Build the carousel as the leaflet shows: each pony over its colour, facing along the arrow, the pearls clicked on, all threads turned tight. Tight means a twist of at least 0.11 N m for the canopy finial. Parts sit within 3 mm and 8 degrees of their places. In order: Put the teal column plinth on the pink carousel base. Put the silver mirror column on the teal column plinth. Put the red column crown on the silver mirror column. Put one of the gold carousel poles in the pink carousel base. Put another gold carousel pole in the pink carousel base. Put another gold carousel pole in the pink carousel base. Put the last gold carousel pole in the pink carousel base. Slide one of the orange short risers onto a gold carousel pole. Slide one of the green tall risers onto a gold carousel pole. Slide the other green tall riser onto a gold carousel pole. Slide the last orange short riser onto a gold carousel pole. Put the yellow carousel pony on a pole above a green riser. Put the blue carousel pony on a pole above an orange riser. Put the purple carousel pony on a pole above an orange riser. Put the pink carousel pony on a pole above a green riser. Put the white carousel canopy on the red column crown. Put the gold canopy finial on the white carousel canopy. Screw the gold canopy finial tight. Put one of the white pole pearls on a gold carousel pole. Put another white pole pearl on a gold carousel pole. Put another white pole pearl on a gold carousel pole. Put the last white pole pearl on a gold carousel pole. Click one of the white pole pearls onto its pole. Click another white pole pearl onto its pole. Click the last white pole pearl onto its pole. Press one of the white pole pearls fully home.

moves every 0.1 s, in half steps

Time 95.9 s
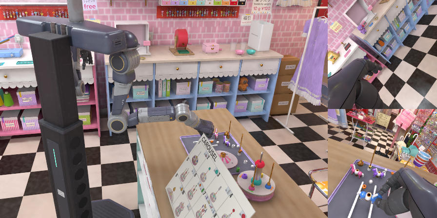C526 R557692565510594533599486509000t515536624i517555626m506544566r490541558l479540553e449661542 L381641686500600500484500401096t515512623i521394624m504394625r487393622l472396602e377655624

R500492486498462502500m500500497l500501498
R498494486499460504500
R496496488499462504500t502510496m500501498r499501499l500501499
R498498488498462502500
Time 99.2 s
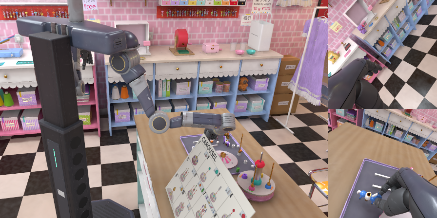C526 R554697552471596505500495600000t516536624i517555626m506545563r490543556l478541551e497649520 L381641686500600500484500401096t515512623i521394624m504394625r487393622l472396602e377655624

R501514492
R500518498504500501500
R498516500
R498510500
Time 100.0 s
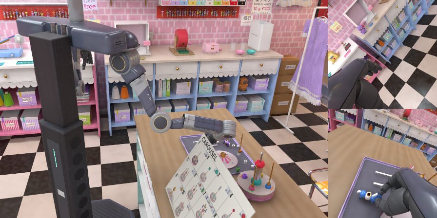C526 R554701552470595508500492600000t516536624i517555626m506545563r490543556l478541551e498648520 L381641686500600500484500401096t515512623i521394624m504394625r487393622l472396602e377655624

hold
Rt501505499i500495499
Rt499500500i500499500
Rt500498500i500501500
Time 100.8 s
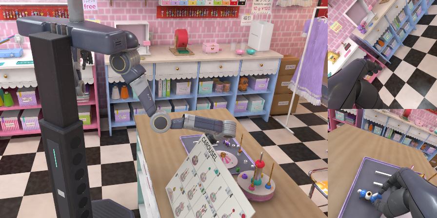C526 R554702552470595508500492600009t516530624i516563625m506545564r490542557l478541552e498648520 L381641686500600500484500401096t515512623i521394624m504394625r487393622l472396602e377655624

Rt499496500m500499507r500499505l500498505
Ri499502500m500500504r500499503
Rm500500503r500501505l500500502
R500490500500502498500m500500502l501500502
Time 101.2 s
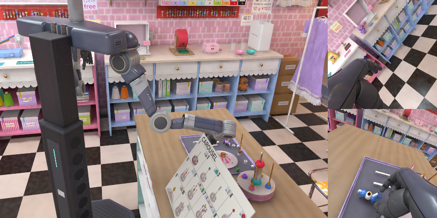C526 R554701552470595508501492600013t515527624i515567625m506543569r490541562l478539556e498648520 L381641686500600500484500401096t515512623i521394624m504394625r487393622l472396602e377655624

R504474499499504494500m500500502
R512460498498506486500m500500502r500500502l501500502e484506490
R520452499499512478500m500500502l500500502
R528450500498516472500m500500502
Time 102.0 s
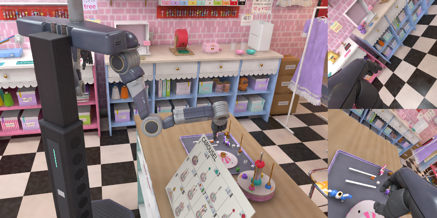C526 R568683552509600505518494598013t515527624i515567625m507543574r490540566l478539559e490652520 L381641686500600500484500401096t515512623i521394624m504394625r487393622l472396602e377655624

R533468501492518469500
R533470501490518469500
R533472503490516469500
R533474503488516469500
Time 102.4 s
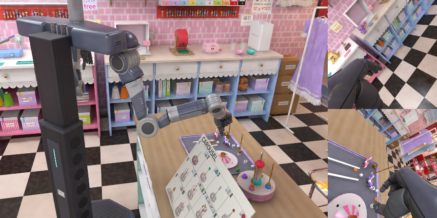C526 R576677553531595494530496595014t515527624i515567625m507544574r490540566l478539559e485655522 L381641686500600500484500401096t515512623i521394624m504394625r487393622l472396602e377655624

R533478503488518469500
R533482503488518469500
R535484503486516470500
R535488503484516472500
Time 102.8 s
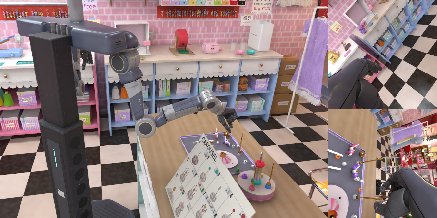C526 R585673553550584479542498591014t515527624i515567625m507544574r490540566l478539559e482657525 L381641686500600500484500401096t515512623i521394624m504394625r487393622l472396602e377655624

R535492503484518472500
R535500503484518472500
R535506503482518472500
R535520503480518473500
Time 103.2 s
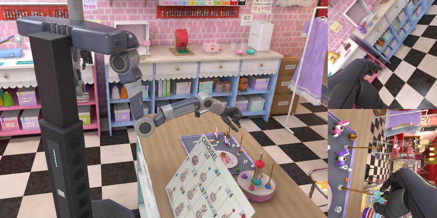C526 R594673553562568461554499584014t515527624i515567625m507544574r490540566l478539559e480658529 L381641686500600500484500401096t515512623i521394624m504394625r487393622l472396602e377655624

R537538503480518475500
R529558502485514478500
R516576502490506487500
R504582499495502495500
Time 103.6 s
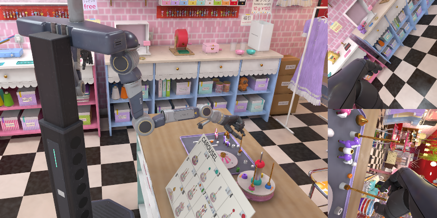C526 R600686554566555450560500580014t515527624i515567625m507544574r490540566l478539559e478659533 L381641686500600500484500401096t515512623i521394624m504394625r487393622l472396602e377655624

R500574498
R498564498
R498552498
R498534500
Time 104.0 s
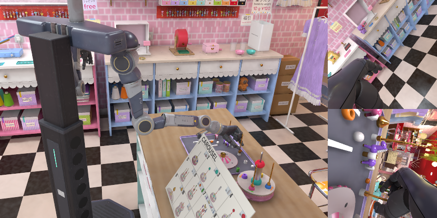C526 R600700554567555449560500580014t515527624i515567625m507544574r490540566l478539559e478659535 L381641686500600500484500401096t515512623i521394624m504394625r487393622l472396602e377655624

R498514498
hold
hold
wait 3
R499496496
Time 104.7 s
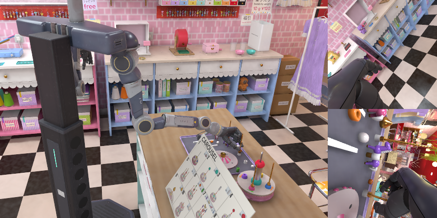C526 R600701554567555449560500580014t515527624i515567625m507544574r490540566l478539559e478659535 L381641686500600500484500401096t515512623i521394624m504394625r487393622l472396602e377655624

hold
hold
hold
R500510498
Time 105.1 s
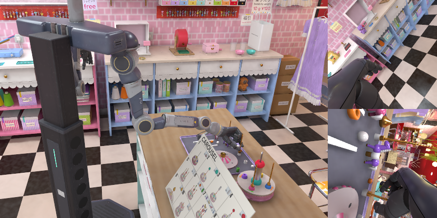C526 R600701553567555449560500580014t515527624i515567625m507544574r490540566l478539559e478659535 L381641686500600500484500401096t515512623i521394624m504394625r487393622l472396602e377655624

R500520498
R500520498e506498501
R498516498e504498499
R498512498e503500504
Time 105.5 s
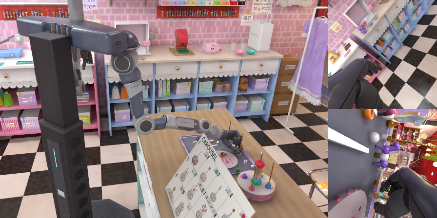C526 R600705553567555449561500580014t515527624i515567625m507544574r490540566l478539559e479659535 L381641686500600500484500401096t515512623i521394624m504394625r487393622l472396602e377655624

R498508500e503500504
hold
hold
hold
Rt500505500i500496500
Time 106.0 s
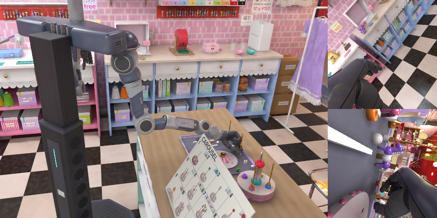C526 R600706553567555450560500580013t515527624i515567625m507544574r490540566l478539559e479659536 L381641686500600500484500401096t515512623i521394624m504394625r487393622l472396602e377655624

hold
Rt500505500i500495500
Rt500504500i501495500
Rt500504500i501495500
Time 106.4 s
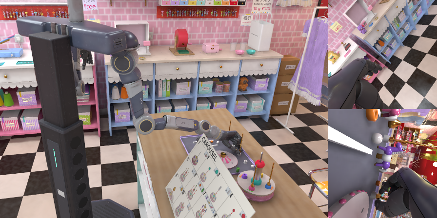C526 R600706553567555449560500580004t515533624i516561625m507544574r490540566l478539559e479659536 L381641686500600500484500401096t515512623i521394624m504394625r487393622l472396602e377655624

Rt500504500i501495500
Rt499500500i500495500
Rt500503499i500497499
Rt501508497i501494497m500500498r500500498l501501499
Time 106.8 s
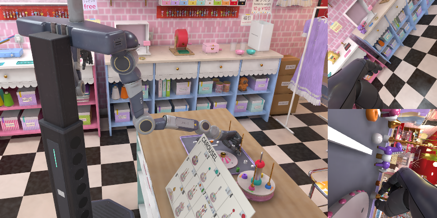C526 R600706553567555449560500580002t515534625i516558626m507544574r490540566l478539559e479659536 L381641686500600500484500401096t515512623i521394624m504394625r487393622l472396602e377655624

Rt502513496i502491496m500500497r500500497l501500497
R500490498t501512496i502490496m500500497r500500497l501500497
R500474498t501510497m500500497r500500497l501500497
R501460490500502500500m500500497r500500497
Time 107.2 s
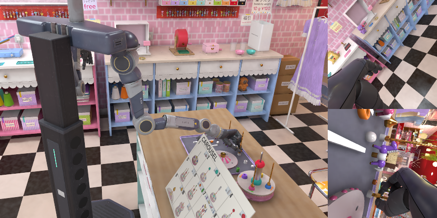C526 R600702553566555449561500580000t515535624i517558625m507544570r490540562l479539556e479659535 L381641686500600500484500401096t515512623i521394624m504394625r487393622l472396602e377655624

R501452476500504500500t500506498i500494498m500500497r500500497l500500498
R506450457500508500500t501504499i500497499m500500497r500500497l500500498
R511454436500512500500m500500497r500501498l500501499
R517460421500514500500
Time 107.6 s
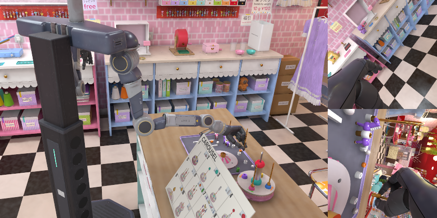C526 R602693542563555445566500575002t515535624i516558625m507544567r491541559l479540554e479659532 L381641686500600500484500401096t515512623i521394624m504394625r487393622l472396602e377655624

R518468413500516500500r499502500l500501500
R517474409500518500500
R517480407500518500500
R517486409500516500500
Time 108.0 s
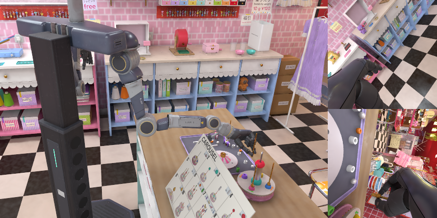C526 R607688521555555437575500566002t516535624i516558625m507544566r490542559l479541554e483657528 L381641686500600500484500401096t515512623i521394624m504394625r487393622l472396602e377655624

R516492415500516498500
R513498423500514498500
R511506434500512500500
R509514450500510500500
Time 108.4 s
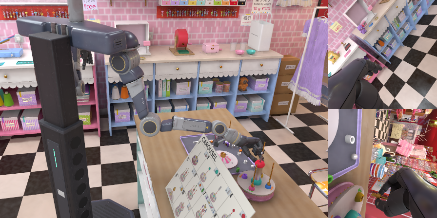C526 R610688505548555432582500558002t516535624i516558625m507544566r490542559l479541554e487655525 L381641686500600500484500401096t515512623i521394624m504394625r487393622l472396602e377655624

R503522467
R500520484500502500500
R499508492
hold
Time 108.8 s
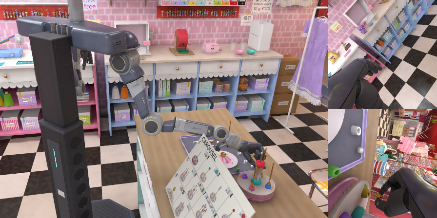C526 R611692502547555431583500556002t516535624i516558625m507544566r490542559l479541554e489654525 L381641686500600500484500401096t515512623i521394624m504394625r487393622l472396602e377655624

hold
hold
hold
hold
R496498501
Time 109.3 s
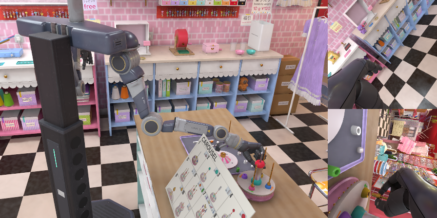C526 R611692502547555431583500556002t516535624i516558625m507544566r490542559l479541554e489654525 L381641686500600500484500401096t515512623i521394624m504394625r487393622l472396602e377655624

hold
hold
hold
R497500496502500498500
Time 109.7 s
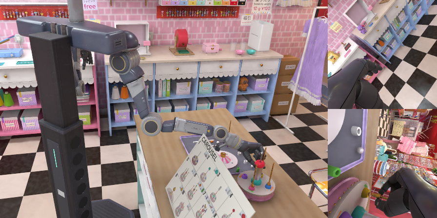C526 R610692502547555431583500556002t516535624i516558625m507544566r490542559l479541554e489654525 L381641686500600500484500401096t515512623i521394624m504394625r487393622l472396602e377655624

R497504494504500497500
R497506494
R498504498t499505499m500500501
R498502500
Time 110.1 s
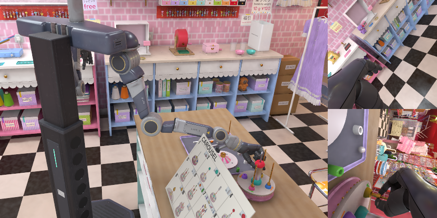C526 R610694501547556432583498556002t515535624i516559625m507544567r490542559l479541554e489654524 L381641686500600500484500401096t515512623i521394624m504394625r487393622l472396602e377655624

R498504500
R498506500
R498506498
R498508498
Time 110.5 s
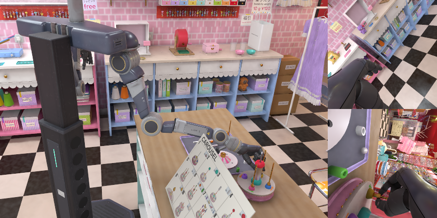C526 R610695501547556432583498556001t514535624i516559625m507544567r490542559l479541554e489654525 L381641686500600500484500401096t515512623i521394624m504394625r487393622l472396602e377655624

R498510498
R498508500
R498504498
hold
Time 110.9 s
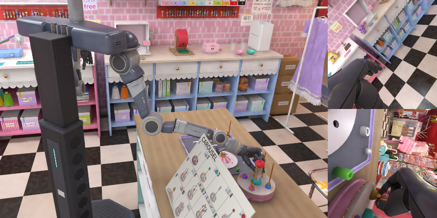C526 R610697501547556432583499556001t514535624i516559625m507544567r490542559l479541554e489654525 L381641686500600500484500401096t515512623i521394624m504394625r487393622l472396602e377655624

Rt501504499
R496498501
hold
Rt501503499i500497499
